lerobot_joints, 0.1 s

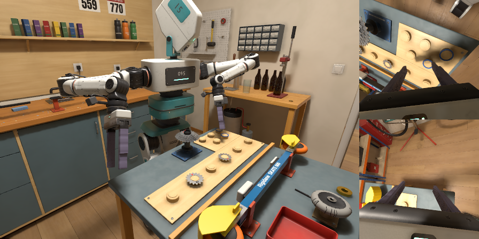R joints 81 84 -76 111 -114 79 -65, 493 -495 132, 44 -25 -86, -90 -12 -42, 96. L joints 109 42 -114 140 -115 68 -36, 379 112 72, 39 -14 -91, -57 74 -36, 85. Torso joints 361. Base. Camera 1025 -619 481, -77 53 -36, 57 82 0
{"right_j1.pos": 81.3, "right_j2.pos": 83.7, "right_j3.pos": -75.5, "right_j4.pos": 110.6, "right_j5.pos": -114.4, "right_j6.pos": 79.0, "right_j7.pos": -65.5, "right_grip.pos": 75, "left_j1.pos": 108.8, "left_j2.pos": 42.1, "left_j3.pos": -113.8, "left_j4.pos": 139.9, "left_j5.pos": -115.0, "left_j6.pos": 67.7, "left_j7.pos": -36.0, "left_grip.pos": 67, "t1.pos": 360.8, "forward.pos": 0.0, "left.pos": 0.0, "turn_left.pos": 0.0}

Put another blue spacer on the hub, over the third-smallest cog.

{"right_j1.pos": 81.3, "right_j2.pos": 83.6, "right_j3.pos": -75.5, "right_j4.pos": 110.6, "right_j5.pos": -114.5, "right_j6.pos": 79.0, "right_j7.pos": -65.4, "right_grip.pos": 75, "left_j1.pos": 108.9, "left_j2.pos": 46.1, "left_j3.pos": -115.3, "left_j4.pos": 140.5, "left_j5.pos": -114.9, "left_j6.pos": 67.6, "left_j7.pos": -39.3, "left_grip.pos": 67, "t1.pos": 360.9, "forward.pos": 0.0, "left.pos": 0.0, "turn_left.pos": 0.0}
